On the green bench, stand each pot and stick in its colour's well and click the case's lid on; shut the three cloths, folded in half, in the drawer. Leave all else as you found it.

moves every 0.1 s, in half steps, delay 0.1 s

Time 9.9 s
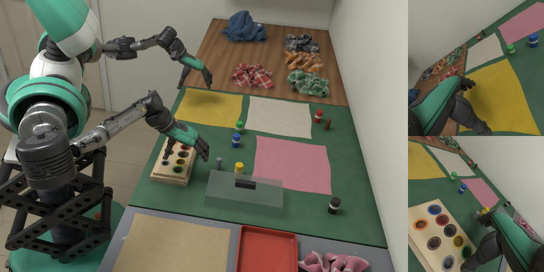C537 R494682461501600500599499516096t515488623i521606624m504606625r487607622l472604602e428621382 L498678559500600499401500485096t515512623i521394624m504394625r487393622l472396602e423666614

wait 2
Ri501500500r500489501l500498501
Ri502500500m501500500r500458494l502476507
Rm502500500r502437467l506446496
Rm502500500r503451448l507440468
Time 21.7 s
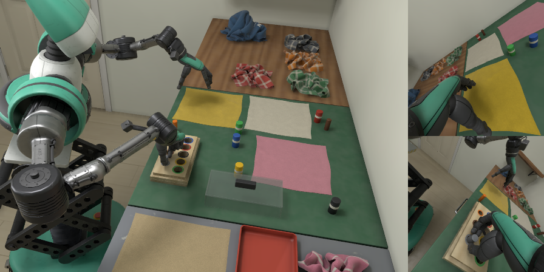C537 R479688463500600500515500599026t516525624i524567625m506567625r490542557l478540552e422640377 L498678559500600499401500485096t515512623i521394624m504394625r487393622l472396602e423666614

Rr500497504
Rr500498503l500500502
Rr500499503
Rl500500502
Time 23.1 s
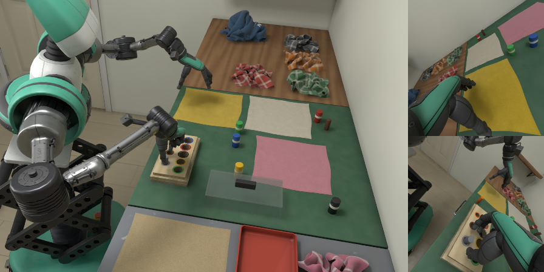C537 R479681463500600500515500599043t515518624i524576625m506576625r491540566l478539559e422639377 L498678559500600499401500485096t515512623i521394624m504394625r487393622l472396602e423666614

R557474497500520500500
R575488495500526500500
R584496492500530500500
R586498492500530498500e534468520
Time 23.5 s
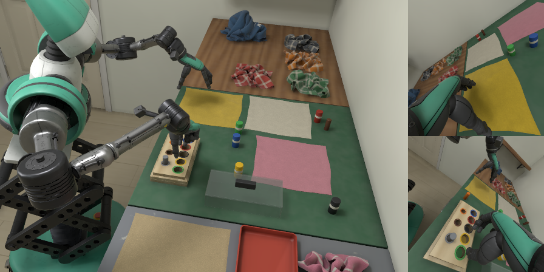C537 R492677462499600500529500596043t515518624i524576625m506576625r491540566l478539559e427632380 L498678559500600500401500485096t515512623i521394624m504394625r487393622l472396602e423666614

R588498493500530498500e536470522
R588498493500530498500e539470527
R588496493500530498500
R586498492498530498500
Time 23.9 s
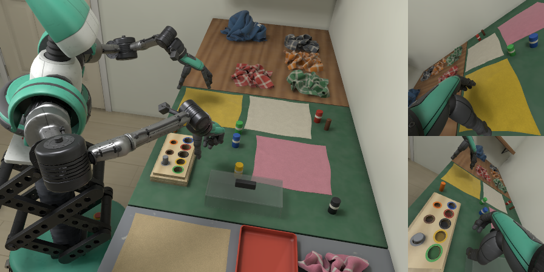C537 R510676461500600501549500587043t515518624i524576625m506576625r491540566l478539559e435624385 L498677559500600500401500485096t515512623i521394624m504394625r487393622l472396602e423666614

R586500492498530498500
R583504494500530498500
R569512496500524500500
R553518498500516500500
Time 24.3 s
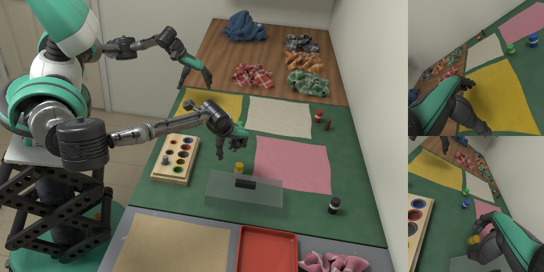C537 R529677459500600500567500574043t515518624i524576625m506576625r491540566l478539559e445618394 L498678559500600500401500485096t515512623i521394624m504394625r487393622l472396602e423666614

R538522501500508498500
R528520501500504498500
R518516500500504498500
R512510499
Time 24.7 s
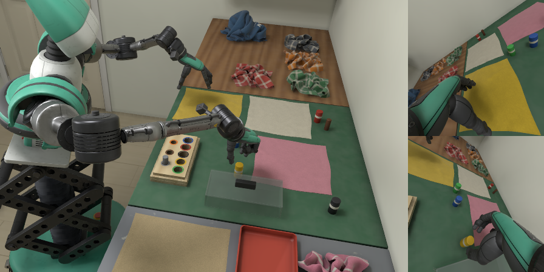C537 R535681460500600500570500571043t515518624i524576625m506576625r491540566l478539559e449618397 L498678559500600500401500485096t515512623i521394624m504394625r487393622l472396602e423666614

hold
hold
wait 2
R500502500t500502500i500498500m500498500
R500506500t500505500
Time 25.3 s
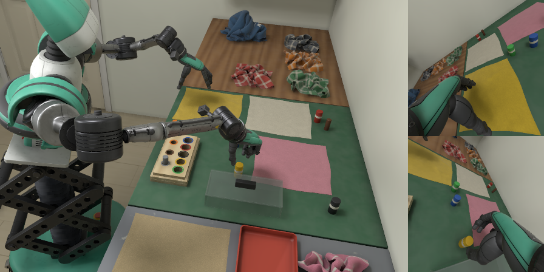C537 R536682460501600500571499570043t515518624i524576625m506576625r491540566l478539559e450618398 L498678559500600499401500485096t515512623i521394624m504394625r487393622l472396602e423666614

R500512500t500501500
R500516500
R500520500
R500524498498500502500
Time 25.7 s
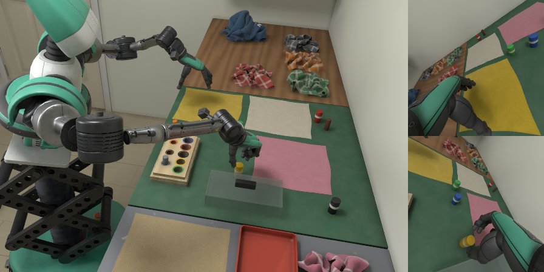C537 R536684460501600500571499571039t515520624i524574625m506574625r491540566l478539559e450619398 L498678559500600499401500485096t515512623i521394624m504394625r487393622l472396602e423666614

R500524498
R500520500
R500512500
R500506500
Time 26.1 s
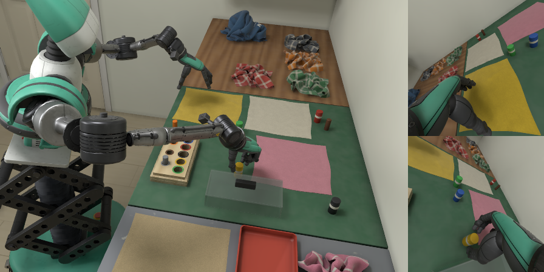C537 R536689459500600499571501571040t515519624i524574625m506574625r491540566l478539559e452620399 L498678559500600499401500485096t515512623i521394624m504394625r487393622l472396602e423666614

hold
R500500500
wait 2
Rt500504500i500496500m500495500
hold
Rt500504500i500496500m500495500
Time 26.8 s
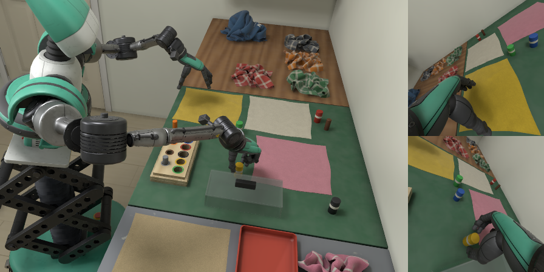C537 R536690459500600499571501571038t515520624i524573625m506573625r491540566l478539559e452620399 L498678559500600499401500485096t515512623i521394624m504394625r487393622l472396602e423666614

Rt500504500i500496500m500495500
Rt500504500i500496500m500495500
Rt500504500i500496500m500495500
Rt500504500i500496500m500495500
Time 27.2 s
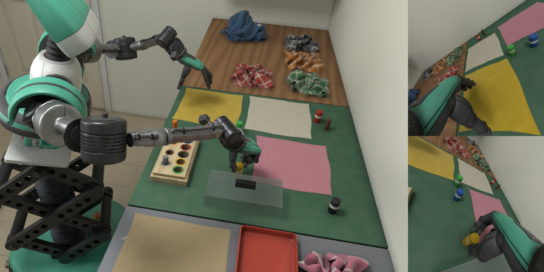C537 R536690459500600499571501571025t515526624i524567625m506565625r491540566l478539559e452620399 L498678559500600499401500485096t515512623i521394624m504394625r487393622l472396602e423666614

Rt500504500i500496500m500495500
Rt499499500i500496500m500500499
Ri500495500m500501500
Rt500505499i500499500m500497499
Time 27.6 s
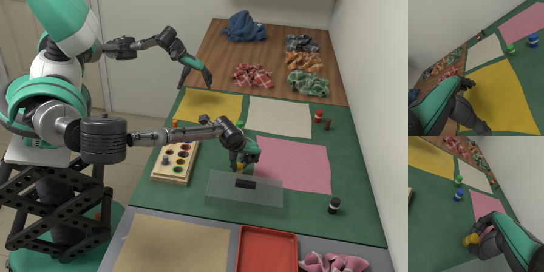C537 R536690459500600499571501571021t515526625i524563625m506563625r491540566l478539559e452620399 L498678559500600499401500485096t515512623i521394624m504394625r487393622l472396602e423666614

Rt501512498i499499499m500494499r499500498l501500499
Rt501511498m500495499r500500497l501500497
Rt501510497i499496498m500495498r500500497
Rt501510497m500494497r500500497l501500497
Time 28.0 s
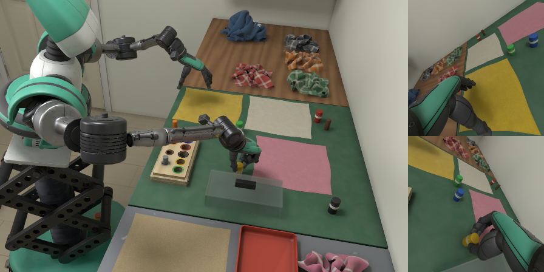C537 R536690459500600499571501571019t515529625i523563625m506562626r490540564l479539558e452620399 L498678559500600499401500485096t515512623i521394624m504394625r487393622l472396602e423666614

Rr500500497
Rr500500497l500500498
Rt500511497r500500497l500500498
Rl500500498
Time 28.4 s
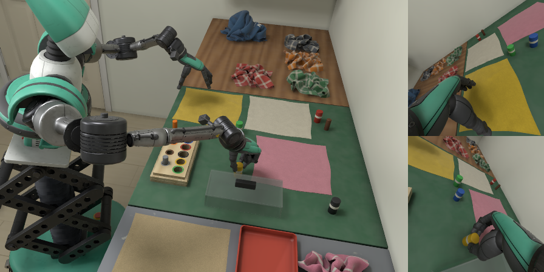C537 R536690459500600499571501571018t516529624i523563625m507562625r491540560l479539554e452620399 L498678559500600499401500485096t515512623i521394624m504394625r487393622l472396602e423666614

R500496500t500512497i500495499m499494498r500501498l500501498
R500490500
R500476500r499501498l500501499
R500462500
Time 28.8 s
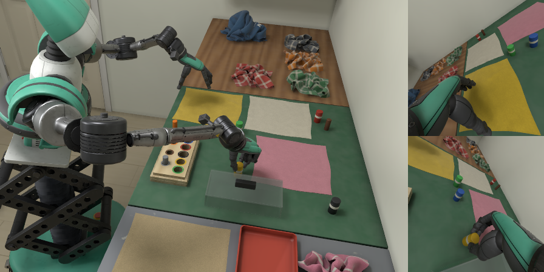C537 R536689459500600499571501571018t516529624i524563625m506562625r491541558l479540552e452620399 L498678559500600499401500485096t515512623i521394624m504394625r487393622l472396602e423666614

R490450501500498500500
R473448503500494500500m500493497r500502499l500501499
R451458506500488500500
R426478509500480500500
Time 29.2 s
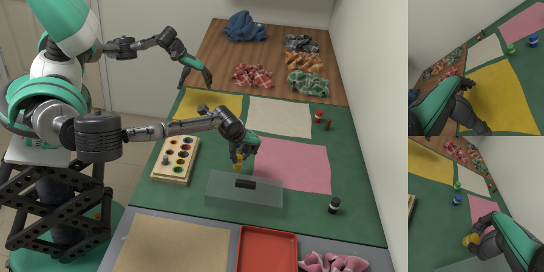C537 R534680460500600500570500572018t515529624i524563625m506562625r490542556l478541551e449618397 L498678559500600499401500485096t515512623i521394624m504394625r487393622l472396602e423666614

R412494511502476500500t501513496i499494498m500492497
R406500513502474500500t501514496
R406500513500474500500
R404500512500474502500
